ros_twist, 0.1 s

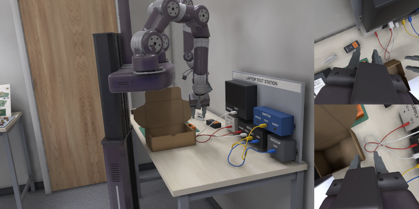R 254 84 157, -5 46 -89, 99 11 0, 42. L 325 300 243, 45 -12 -88, -23 -97 1, 37. Base. Camera 219 -1294 540, -12 97 -22, 99 11 -7

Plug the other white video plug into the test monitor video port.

right_twist: {linear: {x: -0.058, y: 0.073, z: -0.017}, angular: {x: -0.04, y: -0.01, z: 0.37}}
right_gripper: {position: 0.042}
left_twist: {linear: {x: -0.058, y: 0.107, z: 0.028}, angular: {x: 0.01, y: -0.05, z: -0.39}}
left_gripper: {position: 0.040}
cmd_vel: {linear: {x: 0.000, y: 0.000}, angular: {z: 0.00}}
